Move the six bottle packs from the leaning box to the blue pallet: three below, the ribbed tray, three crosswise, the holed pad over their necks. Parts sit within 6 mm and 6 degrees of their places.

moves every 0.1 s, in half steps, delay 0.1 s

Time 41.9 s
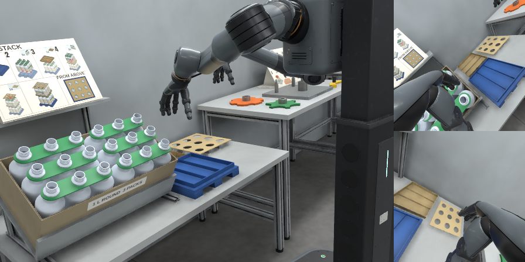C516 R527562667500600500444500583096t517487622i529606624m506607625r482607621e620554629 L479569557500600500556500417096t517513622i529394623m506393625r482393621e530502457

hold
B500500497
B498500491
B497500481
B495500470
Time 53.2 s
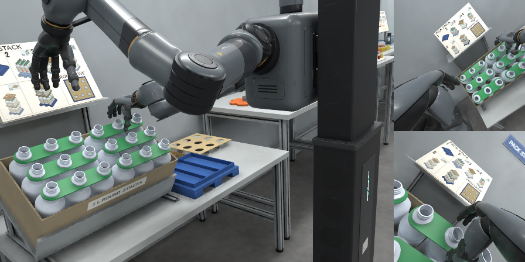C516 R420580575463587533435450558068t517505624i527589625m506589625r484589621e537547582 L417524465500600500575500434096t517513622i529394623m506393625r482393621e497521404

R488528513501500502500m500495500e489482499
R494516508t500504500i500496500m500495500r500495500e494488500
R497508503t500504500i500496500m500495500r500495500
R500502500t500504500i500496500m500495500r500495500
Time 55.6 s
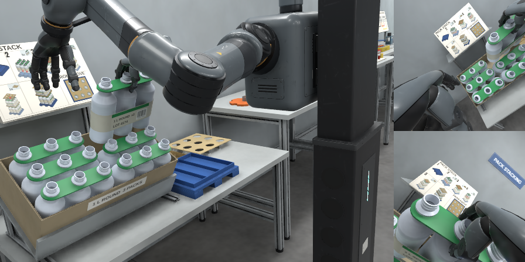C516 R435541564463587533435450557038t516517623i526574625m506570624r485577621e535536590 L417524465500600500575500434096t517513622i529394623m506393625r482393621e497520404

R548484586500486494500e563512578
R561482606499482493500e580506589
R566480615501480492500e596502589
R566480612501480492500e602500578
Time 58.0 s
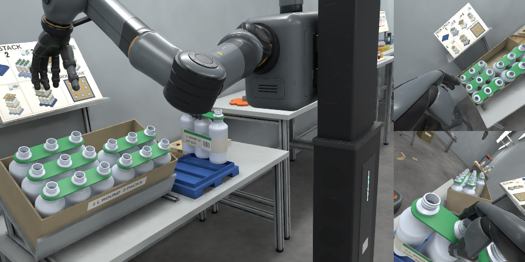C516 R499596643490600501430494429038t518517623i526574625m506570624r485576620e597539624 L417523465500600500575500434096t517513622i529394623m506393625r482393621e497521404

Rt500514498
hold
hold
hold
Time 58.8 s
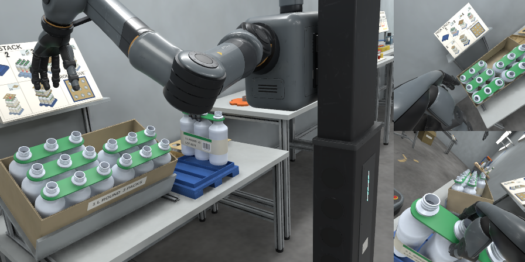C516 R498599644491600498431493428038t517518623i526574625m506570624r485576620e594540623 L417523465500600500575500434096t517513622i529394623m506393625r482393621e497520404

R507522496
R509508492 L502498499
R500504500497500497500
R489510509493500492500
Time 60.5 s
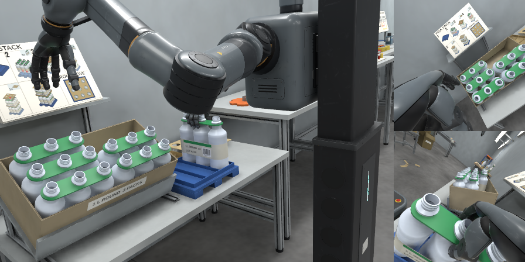C516 R497606646497600493431493428043t517515623i526576625m506573624r485578620e584542622 L417523465500600500575500434096t517513622i529394623m506393625r482393621e497520404

Rt500488500i501511500m500514500r499511500
Rt500488500i501511500m500515500r499511500
Rt500493500m500510500r499506500
Rt500499500
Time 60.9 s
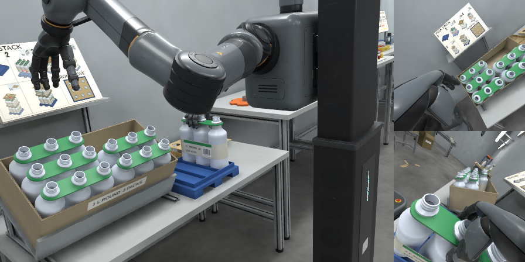C516 R496606646497600493431493428067t516504624i527587625m506587624r484589621e584542622 L417523465500600500575500434096t517513622i529394623m506393625r482393621e497520404

hold
R500494500
R500468500e511482509
R499438498
R496412493501504502500
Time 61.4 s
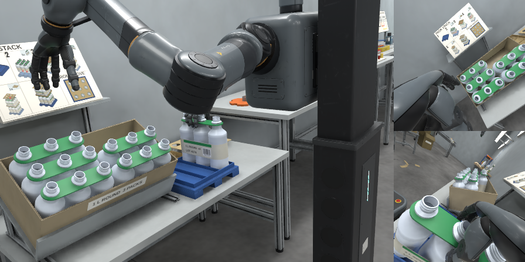C516 R496603646497600493431493428069t517504624i527589625m506589624r484590620e585540623 L417523465500600500575500434096t517513622i529394623m506393625r482393621e497521404

R490402479503510500500
R472404453506522498500
R453414427506536498500
R444422414507544499500e516470510
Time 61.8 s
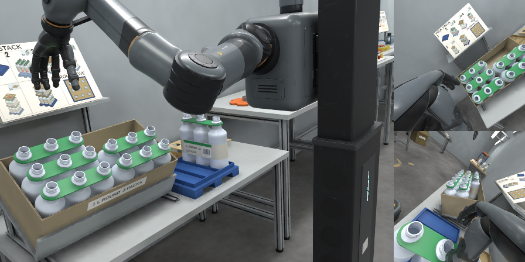C516 R493583641497600496424495435069t517504624i527589625m506589624r484590620e591534626 L417523465500600500575500434096t517513622i529394623m506393625r482393621e497521404

R441424408510546499500
R440430407508548501500
R439436405507550505500
R435446400508552509500
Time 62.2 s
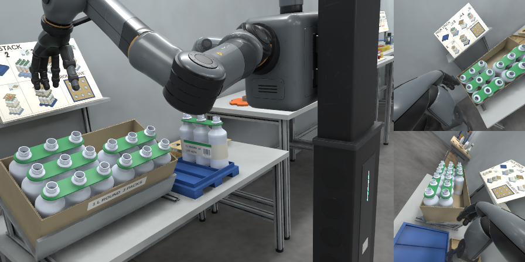C516 R480566621498600504407499463069t517504624i527589625m506589624r484590620e591528627 L417523465500600500575500434096t517513622i529394623m506393625r482393621e497521404

R434458396508552512500
R431474390506554516500
R430490389507554520500
R432510392507554526500
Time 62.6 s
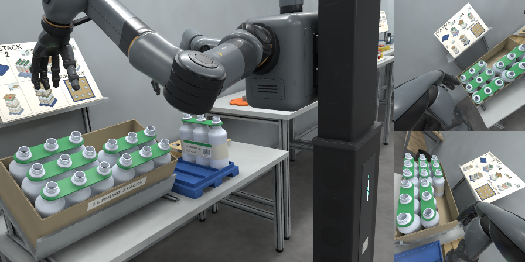C516 R465556598493599511400493502069t517504624i527589625m506589624r484590620e576529625 L417523465500600500575500434096t517513622i529394623m506393625r482393621e497521404

R435526395507552529500
R438546395508550533500
R442560400507546536500
R445572410507542536500e427544401
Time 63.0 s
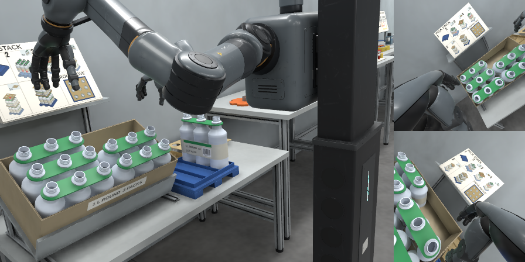C516 R449562572476595522415469542069t517504624i527589625m506589624r484590620e550542605 L417523465500600500575500434096t517513622i529394623m506393625r482393621e497521404

R451580423508536533500e440536401
R461572455504524523500
R471556485502512511500
R486534502501504504500
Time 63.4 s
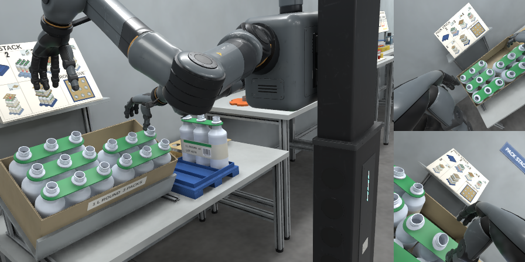C516 R439576559465588532433452557069t517504624i527589625m506589624r484590620e541547590 L417523465500600500575500434096t517513622i529394623m506393625r482393621e497520404

hold
hold
hold
R492520509498500501500
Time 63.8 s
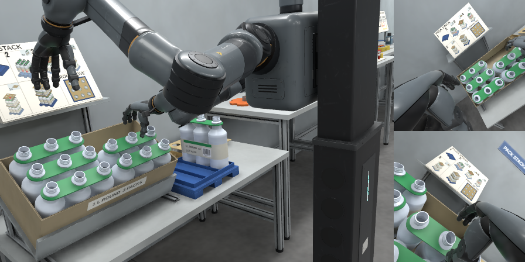C516 R438580559463587533435450558069t517504624i527589625m506589624r484590620e541548587 L417523465500600500575500434096t517513622i529394623m506393625r482393621e497521404

R483540517500498503500
R479550521
R479554521t500503500i500497500m500497500r500496501
R482542516t500505500i500495500m500495500r501494500e495502488
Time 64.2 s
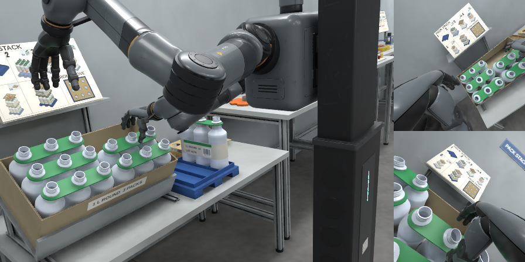C516 R434589563462587533435450557069t517504624i527589625m506589624r484590621e541550585 L417523465500600500575500434096t517513622i529394623m506393625r482393621e497521404

R488530511t500505500m500495500e496500493
R492516507t500505500i500495500m500495500r500495500e499500496
R497510503t500504500i500495500m500495500r500495500
Rt500504500i500495500m500495500r500495500
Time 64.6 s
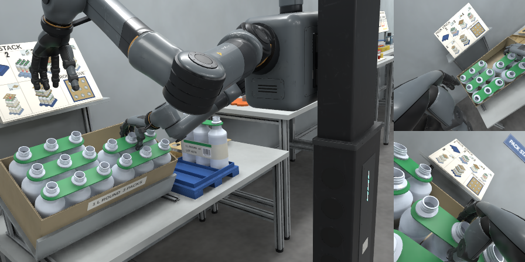C516 R431594565462587533435450557058t517509624i527584625m506584624r484583621e541550584 L417523465500600500575500434096t517513622i529394623m506393625r482393621e497520404

Rt500504500i500495500m500495500r500495500
Rt500499500i500495500m500495500r500501500
Rt500499500i500501500m500495500r500501500
Ri500501500m500495500
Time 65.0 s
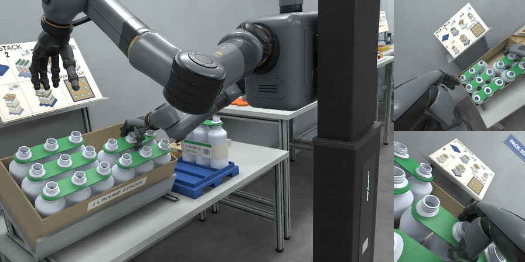C516 R431595565462587533435450557050t517511624i526579625m506578624r484580621e540550584 L417523465500600500575500434096t517513622i529394623m506393625r482393621e497520404

R501494502t500504500i500498500m500501500
R503472500497500497500t501510499i499494499m500499499r500499500
R505444496495500494500t501516499i499491499m500497499r500498500
R508414493492500491500t501516499i499491499m500495499e493472522
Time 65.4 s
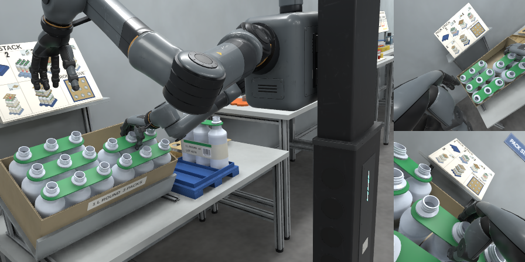C516 R431593565463587532435451558049t517512623i526578625m506576625r484581621e541550585 L417523465500600500575500434096t517513622i529394623m506393625r482393621e497520404

R509390495491500489500t501516498i499490499m500494499r500498500e488464523
R508380493489500488500i499489499m500494499r500497500e485460516
R508380493489500488500e481458509
R508384493489500488500t501513498i499488498m500495499e479454503
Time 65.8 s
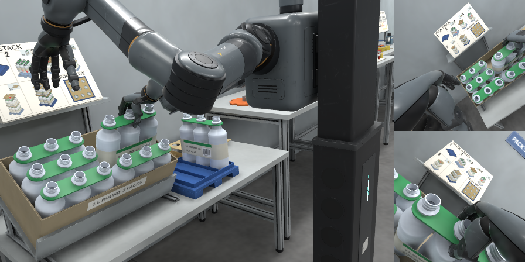C516 R433568563471592525431462561041t517517623i526576625m506573624r485579621e538541590 L417523465500600500575500434096t517513622i529394623m506393625r482393621e497521404

R508392493489500488500e479456497
R508414493492500491500e480460496
R505438496496500493500r500498500e487464501
R503468500e493474504
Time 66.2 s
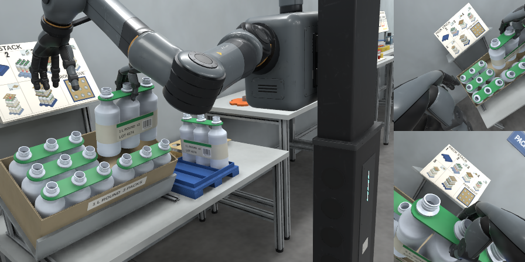C516 R435548562478596518428471563039t516517623i526575624m506571624r485578621e534534590 L417523465500600500575500434096t517513622i529394623m506393625r482393621e497521404

hold
hold
hold
R521494527502488499500e524494543
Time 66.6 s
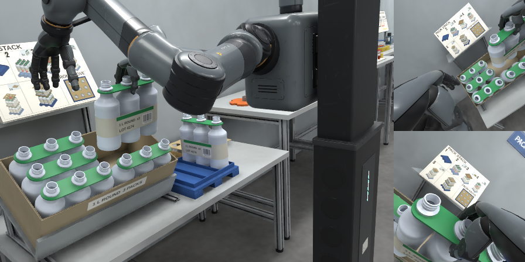C516 R435544562479596518428473564039t516517623i526574624m506571624r485577621e533530590 L417523465500600500575500434096t517513622i529394623m506393625r482393621e497521404

R544488557502472496500e555502582
R566482588499458493500e586514602
R579480603501450492500e610514605
R587480612502446490500i499491499m500498500r500498499e625506598 L503498503
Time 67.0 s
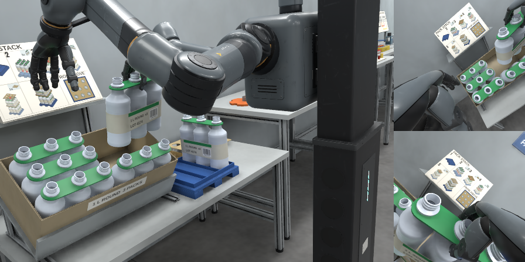C516 R445542575479597514414475545038t516517623i526574624m506571624r485577621e551532610 L417523465500600501575500434096t517513622i529394623m506393625r482393621e497521404

R586484611504442489500e633498583
R577496600504440489500 L500500497
R569510594501440489500
R561528588501438489500
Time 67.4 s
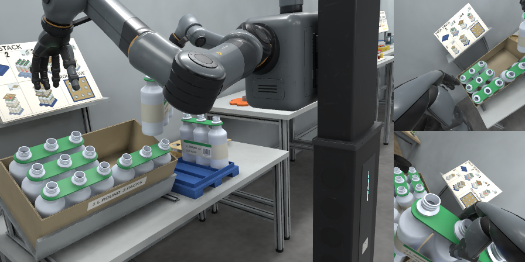C516 R461540596481598509402480509039t516518623i526574624m506571624r485577620e572532622 L417523465500600501575500433096t517513622i529394623m506393625r482393621e497521404

R552542582502438490500
R546562574502438490500
R541580568502440490500
R536602556501446492500
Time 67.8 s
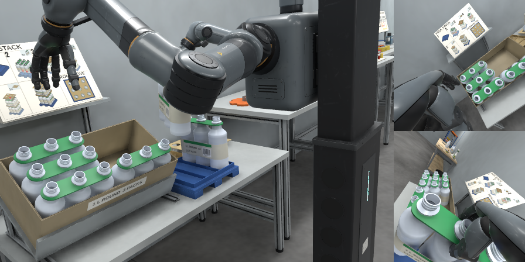C516 R474552615486599502410488458039t516518623i526574625m506571624r485577620e587532626 L417523465500600501575500434096t517513622i529394623m506393625r482393621e497521404

R530618543502456493500
R523628530502466496500
R517624517502476496500
R511600509502486496500
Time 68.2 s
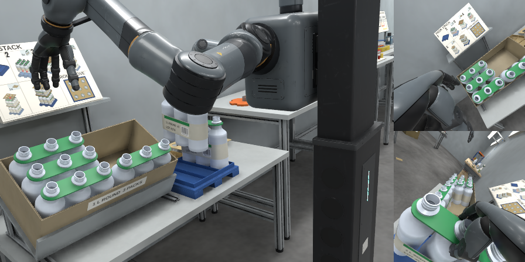C516 R480575624490599500425492434039t516518623i526574625m506571624r485577620e587538624 L417523465500600500575500434096t517513622i529394623m506393625r482393621e497521404

R507574505502492499500
R504556502
R500542500
R500522500
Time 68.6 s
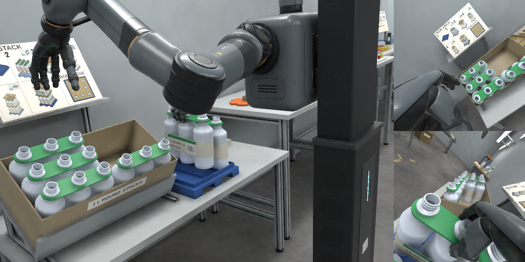C516 R482594625491600499430494428039t516518623i526574624m506571624r485577620e586544621 L417523465500600500575500434096t517513622i529394623m506393625r482393621e497521404

hold
hold
hold
hold
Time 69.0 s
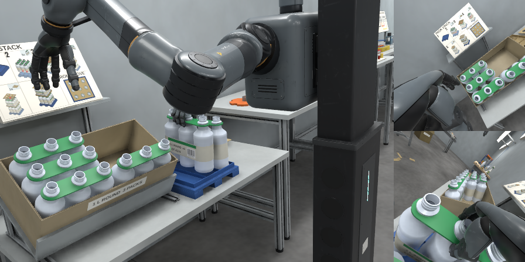C516 R482597625491600500430494429039t516518623i526574625m506571624r485577620e585545621 L417523465500600500575500434096t517513622i529394623m506393625r482393621e497521404

R508502512500498500500
R513508521497496500500
R512522516
R505530503
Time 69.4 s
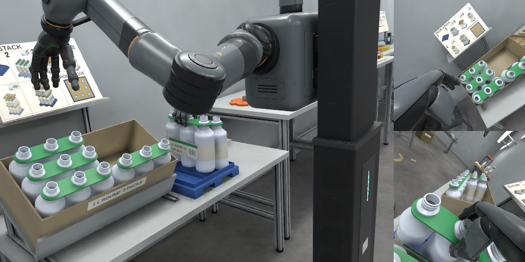C516 R483598627491600499431493428039t516518623i526574625m506571624r485577620e585545621 L417523465500600500575500434096t517513622i529394623m506393625r482393621e497521404

R506520495
R506506492
R500506500497500497500
R492512509495500494500
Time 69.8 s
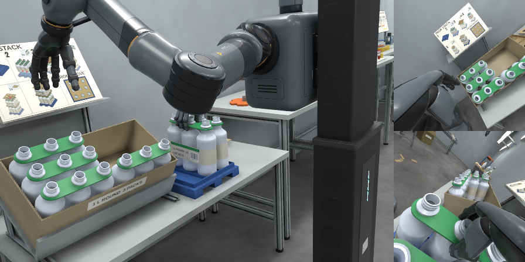C516 R485602627491600499431493428039t516518623i526574625m506571624r485577620e586547620 L417523465500600500575500434096t517513622i529394623m506393625r482393621e497521404

R483514514493500492500
R483512514493500492500
R491506508
R498502501
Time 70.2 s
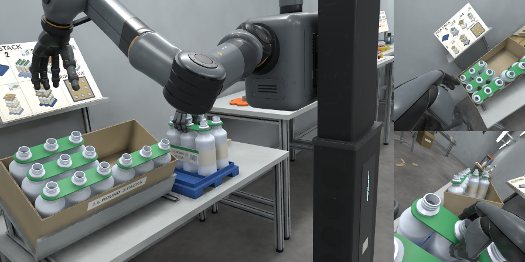C516 R482605629497600494431493428039t516518623i526574625m506571624r485577620e579546618 L417523465500600500575500434096t517513622i529394623m506393625r482393621e497521404

hold
hold
Rt502510499i500493499r500499500
Rt501503500i500498500m500499500
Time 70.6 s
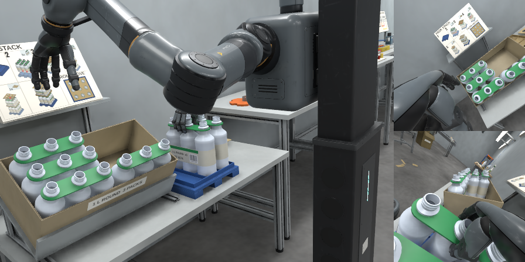C516 R482606629497600494431493428038t516518623i526574624m506571624r485577620e578546618 L417523465500600500575500434096t517513622i529394623m506393625r482393621e497521404

Rt500499500i500501500m500501500r500501500
Rt500499500i500501500m500502500r500502500
Rt500499500i500501500m500502500r500503500
Rt500498500i500502500m500503500r500503500
Rt500494500i501506500m500507500r500505500
Rt500488500i501512500m500514500r499510500
